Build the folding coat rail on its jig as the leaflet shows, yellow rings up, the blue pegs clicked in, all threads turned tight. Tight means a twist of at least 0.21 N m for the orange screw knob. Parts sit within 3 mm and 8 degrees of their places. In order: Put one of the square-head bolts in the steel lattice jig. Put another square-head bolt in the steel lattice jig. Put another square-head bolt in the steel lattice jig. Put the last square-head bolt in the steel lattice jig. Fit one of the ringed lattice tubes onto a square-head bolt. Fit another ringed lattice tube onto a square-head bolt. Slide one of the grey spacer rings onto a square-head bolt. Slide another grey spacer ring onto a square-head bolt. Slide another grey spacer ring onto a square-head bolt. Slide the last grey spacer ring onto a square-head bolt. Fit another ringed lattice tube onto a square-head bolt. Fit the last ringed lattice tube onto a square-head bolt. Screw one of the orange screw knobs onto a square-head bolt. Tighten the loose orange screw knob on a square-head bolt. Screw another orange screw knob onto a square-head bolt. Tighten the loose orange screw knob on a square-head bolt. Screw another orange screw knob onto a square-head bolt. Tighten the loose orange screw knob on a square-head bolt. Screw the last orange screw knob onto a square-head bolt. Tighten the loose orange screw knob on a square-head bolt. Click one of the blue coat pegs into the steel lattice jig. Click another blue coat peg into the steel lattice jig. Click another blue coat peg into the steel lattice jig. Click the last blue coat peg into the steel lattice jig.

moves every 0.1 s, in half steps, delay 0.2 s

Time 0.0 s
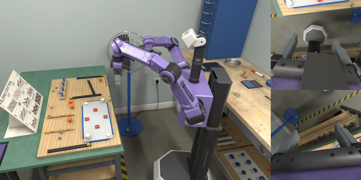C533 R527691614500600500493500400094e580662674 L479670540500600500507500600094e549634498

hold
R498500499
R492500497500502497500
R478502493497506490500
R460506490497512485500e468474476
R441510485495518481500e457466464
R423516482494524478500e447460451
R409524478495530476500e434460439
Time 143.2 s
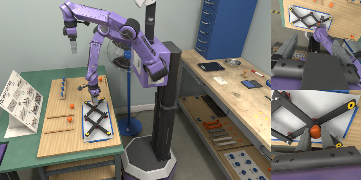C533 R434732561500600500463500593028e445621623 L416623545500600500476500597094e496588528

R500502500500644500500
R500502500500644500500
R498502499500642500500e516490482
R498502499500642500500
R498502499500644500500
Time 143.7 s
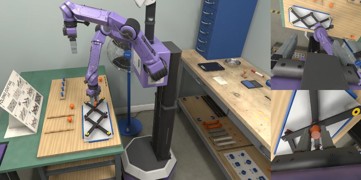C533 R434732561500600500567500574028e449617618 L417623545500600500476500597094e496588528

R500502500500636500500e514494485
R500502500500594500500
R500502500500546500500
hold
hold
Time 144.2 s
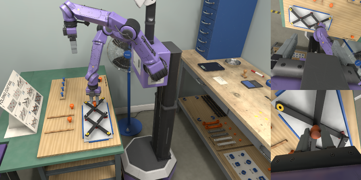C533 R434732561500600500599500489028e453615615 L417623545500600500476500597094e496588528

hold
R500500500500450500511
R500500500500400500500
R500500500500364500500
R499500502500358500500
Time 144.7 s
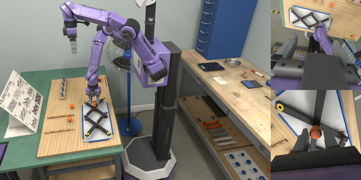C533 R434732561500600500600500502039e452615615 L417623545500600500476500597094e496588528

R499500502500358500500e477516523
R500498500500356500500
R501498498500356500500
R500500500500356500500
R500500500499358502500e487516517
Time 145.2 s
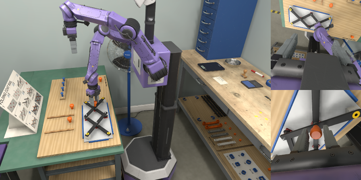C533 R434732561500600500553500585039e446619621 L416623545500600500476500597094e496588527

R499500502499358502500
R502500501500358500500
R500500500500358500500e490512513
R501500498500358500500
R498500499499356502500
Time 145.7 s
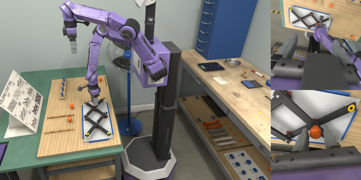C533 R434732561500600500438500579039e443623625 L416623545500600500476500597094e496588528

R500500500500356500500
R502500501500356500500e494510508
R500500500500358500500
R500500500500358500500
R500500500500358500500
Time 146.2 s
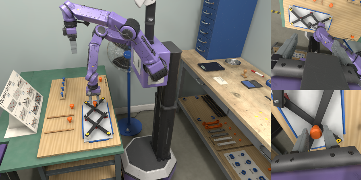C533 R434732561500600500402500479039e441626628 L416623545500600500476500597094e496588528

R500500500500356500500e496506505
R500500500500356500500
R500500500500356500500
R500500500500358500500
R500500500500358500500
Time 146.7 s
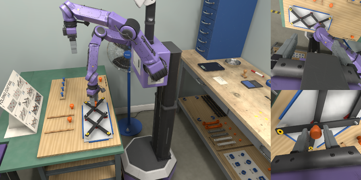C533 R434732561500600500465500406039e440628629 L416623545500600500476500597094e496588528

R500500500500358500500e499502502
R502500501500366500500
R500500500500406500500
R502500501500462500461
R500500500500536500500
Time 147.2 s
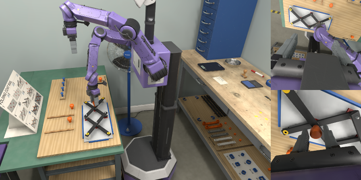C533 R434732561500600500574500433039e439629630 L416623545500600500476500597094e496588528

R500500500500596500500
R500502500500630500500e503496492
R500502500500642500500
R500502500500644500500
R500502500500644500500e505490494
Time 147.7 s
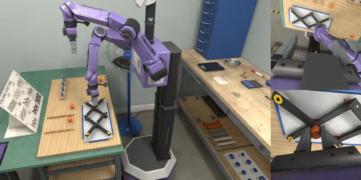C533 R434732561500600500536499407028e439629630 L416623545500600500476500597094e496588528

R500502500501642498500
R502502501501642498500
R502502501501644498500
R502502501500644500500e505492494
R502502501500644500500
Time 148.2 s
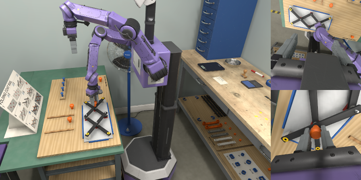C533 R434732561500600500432500427028e440627629 L416624545500600500476500597094e496588528

R502502501500642500500
R503502500501642498500e509488489
R501502498500642497500
R501502498498644499500
R501502498500644500500
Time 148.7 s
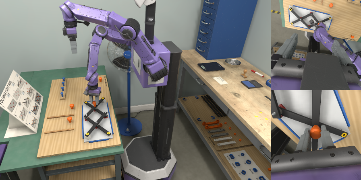C533 R434732561500600500404500529028e441625627 L416623545500600500476500597094e496588528

R501502498500644500500e511486486
R501502498498644499500
R501502498498642499500
R501502498498642499500e515484484
R501502498500642500500
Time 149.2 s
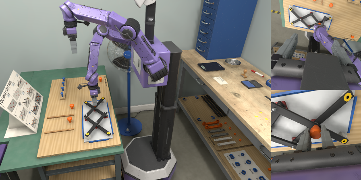C533 R434732561500600500484500599028e443622624 L416623545500600500476500597094e496588528

R501502498500644500500
R501502498500644500500
R498502499500644500500e521482476
R498502499500642500500
R498502499500634500500
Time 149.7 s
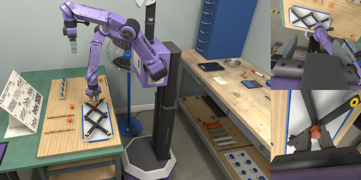C533 R434732561500600500582500558028e447619620 L417623545500600500476500597094e496588528

R500502500500594500500
hold
hold
hold
R500502500500500500500
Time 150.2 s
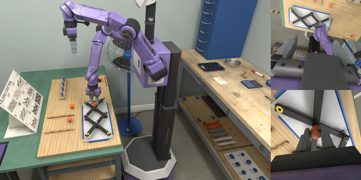C533 R434732561500600500599500487028e451616616 L417623545500600500476500597094e496588528

hold
hold
R500500500500450500511
R500500500499400502500
R500500500499364502500e480514523
R499498502499358502500
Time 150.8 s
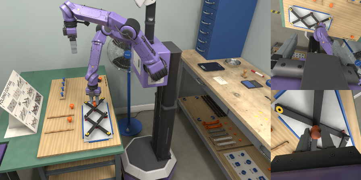C533 R434732561501600500600499492038e451616616 L417623545500600500476500597094e496588528

R500498500500356500500
R500498500500356500500
R498500499500356500500e484516518
R498500499499358502500
R500502500499358502500
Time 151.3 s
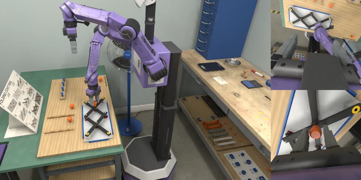C533 R434732561500600500562500578039e446620622 L416623545500600500476500597094e496588528

R502500501500358500500
R502500501500358500500
R500500500500356500500e493510510
R498500499499356502500
R500500500499356502500
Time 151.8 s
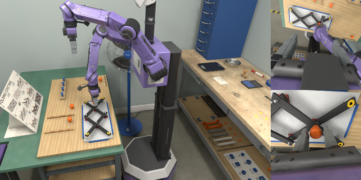C533 R434732561501600500447500585039e442624626 L416623545500600500476500597094e496588528

R501500498500358500500
R500500500500358500500
R500500500500358500500e496508505
R500500500500358500500
R501498498500356500500
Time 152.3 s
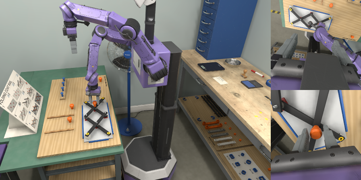C533 R434732561500600500400500490039e440627628 L416623545500600500476500597094e496588527

R500498500500356500500
R500500500500356500500e496506505
R500502503500358500500
R500500500500358500500
R500500500500358500500
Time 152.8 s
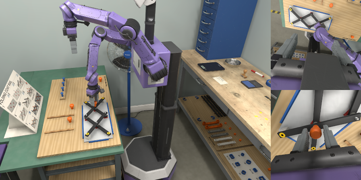C533 R434732561500600500455500411039e440628629 L416623545500600500476500597094e496588528

R501500498500356500500e499502502
R500500500500364500500
R500500500500406500500
R500500500500462500461
R500500500500538500500
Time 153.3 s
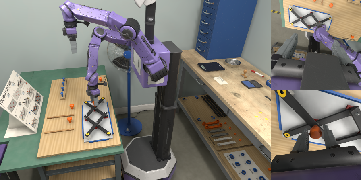C533 R434732561500600500568500427039e439629630 L416623545500600500476500597094e496588527

R500500500500596500500
R500502500500632500500e504494495
R502502501500642500500
R502502501500642500500
R502502501500642500500
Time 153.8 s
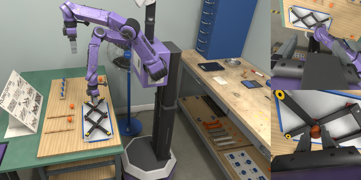C533 R434732561500600500555500417028e439629630 L416623545500600500476500597094e496588527

R502502501501644498500e505494491
R502502501501644498500
R502502501501644498500
R502502501500642497500
R502502501498642499500e506492489
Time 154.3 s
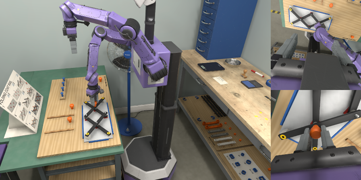C533 R434732561500600500440500420028e440628629 L416623545500600500476500597094e496588528

R503504500498644499500
R503502500501644498500
R501502498501644498500
R501502498500642497500e506492489
R501502498498642499500
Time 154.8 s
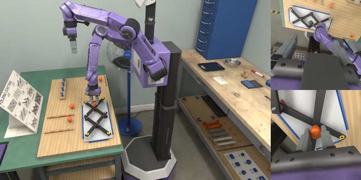C533 R434732561500600500402500518028e441626627 L416623545500600500476500597094e496588528

R501502498498644499500
R501502498500644500500e511488486
R501502498500644500500
R501502498500642500500
R500502497500642500500e515486481
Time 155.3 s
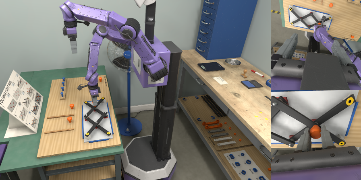C533 R434732561500600500463500593028e443623625 L417623545500600500476500597094e496588527

R498502499498642499500
R498502499498644499500
R500502500500644500500e521482476
R498502499500644500500
R498502499502634501500
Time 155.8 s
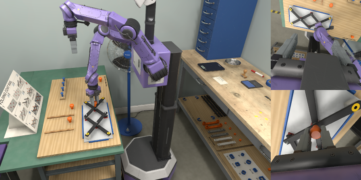C533 R434732561501600500574500567028e446620621 L417623545500600500476500597094e496588528

R500502500502594501500
hold
hold
R499502502500502500500
hold
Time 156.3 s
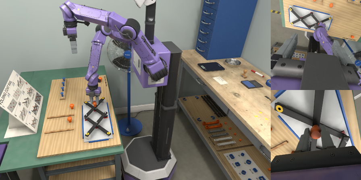C533 R434732561500600500599500489028e450616617 L417623545500600500476500597094e496588528

hold
R500502500500450500511
R500500500500400500500
R498498499500364500500e480514523
R497498500499356502500
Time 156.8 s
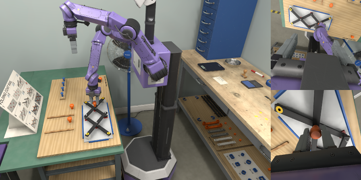C533 R434732561500600500600500492039e450617617 L417623545500600500476500597094e496588528

R500500500499356502500
R502500501500356500500
R500500500500358500500e485516516
R500500500500358500500
R500500500499358502500
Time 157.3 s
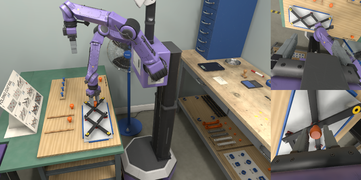C533 R434732561500600500562500579039e445621623 L416623545500600500476500597094e496588528

R500500500500358500500
R500500500500358500500
R500498500500358500500e493510510
R500500500499356502500
R500500500499356502500
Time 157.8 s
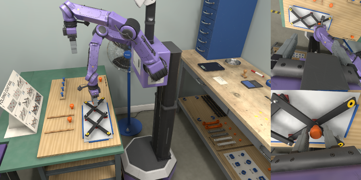C533 R434732561500600500448500585039e442625626 L416623545500600500476500597094e496588527

R501500498500356500500
R500500500500358500500e495508506
R500500500500358500500
R500500500500358500500
R500500500500356500500
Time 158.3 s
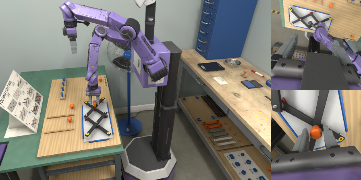C533 R434732561500600500400500490039e440627628 L416623545500600500476500597094e496588527

R500500500500356500500
R502500501500358500500e498506503
R500500500500358500500
R500500500500358500500
R500500500500356500500
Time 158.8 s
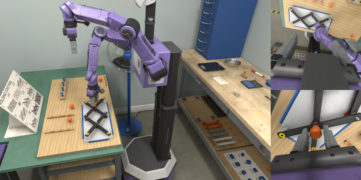C533 R434732561500600500465500406039e439629630 L416623545500600500476500597094e496588527

R500500500500356500500e499502502
R500500500500364500500
R500500500500406500500
R502500501500462500461
R500500500500538500500
